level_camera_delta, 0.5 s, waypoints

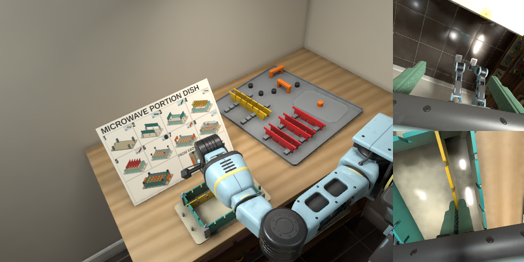R -47 865 586, 0 100 0, -50 0 86, 3. L 423 658 -24, 0 100 0, -64 0 77, 110. Base. Camera 905, -9 70 71, 99 13 0

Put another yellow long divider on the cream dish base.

R500497500500500500511 B500500500
